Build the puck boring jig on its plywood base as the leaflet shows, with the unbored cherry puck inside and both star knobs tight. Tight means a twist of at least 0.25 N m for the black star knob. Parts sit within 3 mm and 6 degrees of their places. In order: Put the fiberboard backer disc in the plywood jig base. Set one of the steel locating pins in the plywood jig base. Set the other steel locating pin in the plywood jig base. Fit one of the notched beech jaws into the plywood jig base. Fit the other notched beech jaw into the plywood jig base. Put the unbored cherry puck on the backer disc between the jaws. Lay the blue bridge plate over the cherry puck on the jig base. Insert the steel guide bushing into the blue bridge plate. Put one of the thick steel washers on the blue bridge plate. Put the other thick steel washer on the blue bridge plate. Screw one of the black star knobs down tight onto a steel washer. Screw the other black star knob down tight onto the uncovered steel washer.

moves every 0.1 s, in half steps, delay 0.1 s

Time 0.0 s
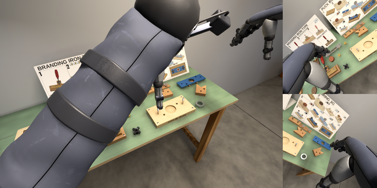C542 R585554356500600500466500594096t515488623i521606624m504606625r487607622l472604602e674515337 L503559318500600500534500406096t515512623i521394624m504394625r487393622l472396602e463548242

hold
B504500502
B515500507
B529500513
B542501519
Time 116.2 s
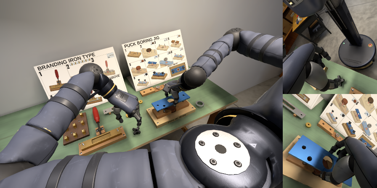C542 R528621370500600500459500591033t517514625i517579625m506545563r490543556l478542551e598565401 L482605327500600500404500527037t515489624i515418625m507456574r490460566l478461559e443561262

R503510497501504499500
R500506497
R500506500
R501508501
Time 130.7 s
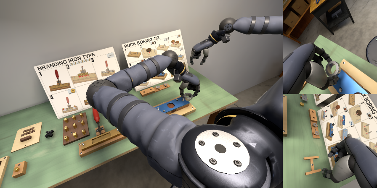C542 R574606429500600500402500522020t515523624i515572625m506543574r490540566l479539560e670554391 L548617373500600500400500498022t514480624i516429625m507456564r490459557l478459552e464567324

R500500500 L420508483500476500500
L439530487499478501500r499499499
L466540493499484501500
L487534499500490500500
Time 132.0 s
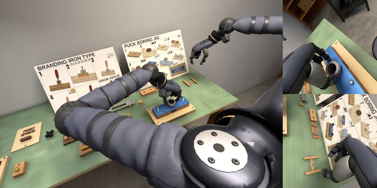C542 R574606429500600500402500522020t515523624i515572625m506543574r490540566l479539560e670554391 L529623369498600510403500476023t515480624i516429625m507455563r490458556l478458551e451569304

L501506496521500506500e491496481
L501506496514500502500
L501506496
L500506497
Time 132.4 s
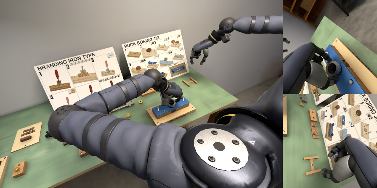C542 R574606429500600500402500522020t515523624i515572625m506543574r490540566l479539560e670553391 L529624369494597523403500475023t516479624i516428625m507455563r490457556l478458551e450569301

L500504497
L500504497497500500500
L501502499493500499500
L500502503486500498500
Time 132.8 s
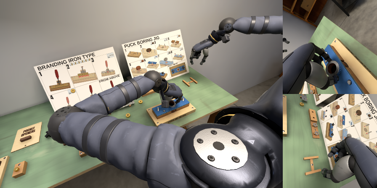C542 R574606429500600500402500522020t515523624i515572625m506543574r490540566l479539560e670554391 L529626368494597523403500475023t516479624i516428625m507455563r490457556l478458551e450569301

L499502504480500495500
L499504507476500494500
L497506509479500494500
L500506506484500496500
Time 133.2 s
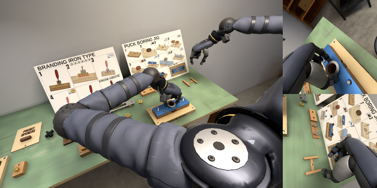C542 R574606429500600500402500522020t515523624i515572625m506543574r490540566l479539560e670554391 L529626369497600509403500475023t516479624i516428625m507455563r490457556l478458551e452570304

L500504503491500497500
L500502500496500499500
hold
L500502500
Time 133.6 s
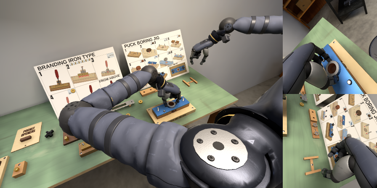C542 R574606429500600500402500522020t515523624i515572625m506543574r490540566l479539560e670554391 L529627369500600501403500476023t516479624i516428625m507455563r490457556l478458551e453571307

hold
Lt503478494i502521494
L500500500t501493499i500507499
L500498500t500501500i500499500
Lt499502500i500498500
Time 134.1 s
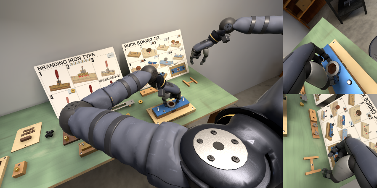C542 R574606429500600500402500522020t515523624i515572625m506543574r490540566l479539560e670554391 L529627369500600501403500476024t517481624i516428625m507455563r490457556l478458551e453571307

Lt500503500i501497500
Lt500504500i500496500
Lt500507500i500493500m500501505r500502503l500502504
Lt499504500i499495500m500501506r500503504l500501503
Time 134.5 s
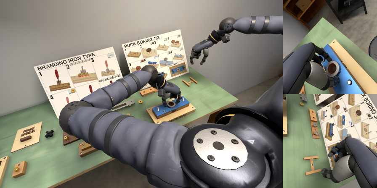C542 R574606429500600500402500522020t515523624i515572625m506543574r490540566l479539560e670554391 L529627369500600501403500476030t516484624i516424625m507455563r490457556l478458551e453571307

Lm500500506r500502506l501502506
Li499499500m500500506l501501503
L500486500500498500500m500500505l500500503
L499470504500496500500m499501505r500500502l500500502
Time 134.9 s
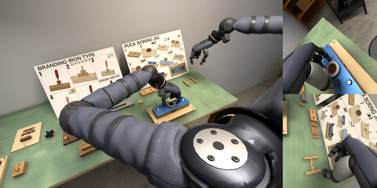C542 R574606429500600500402500522020t515523624i515572625m506543574r490540566l479539560e670554391 L529627370500600501403500475035t516488624i515420625m507456571r490460562l479460556e453571307

L498464531500488500500r500500502e503478514
L500470562500478497500t500497500i500502500r500500503l501501503e515476533
L499482589500470497500t500495500i500505500e524486544
L498492605501468496500e532498548
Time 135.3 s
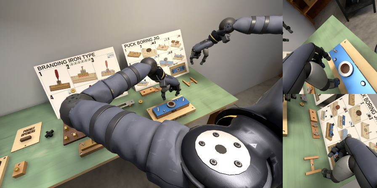C542 R574606429500600500402500522020t515523624i515572625m506543574r490540566l479539560e670554391 L529620379501600501407501464033t516487624i515420625m506457574r490460565l479461559e454567310

L500502609503466497500t500496500i500505500
L498508608503466497500t500496500i500505500
L498514608503466497500i500505500
L498518608503466497500t500496500e550504552
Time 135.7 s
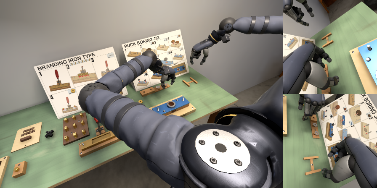C542 R574606429500600500402500522020t515523624i515572625m506543574r490540566l479539560e670554391 L528621402503600502418503442025t516481624i515426626m506457574r490460566l479461560e462567321

L499528598504468498500t500498500i500503500
L498534585504472498500t500491498i501510498m500500498r500500498l500500498
L498536558504478498500t500499500i500502500m501500500r500501500l500500499
L498536528503486500500t499500500i499498500r500500501l501500500
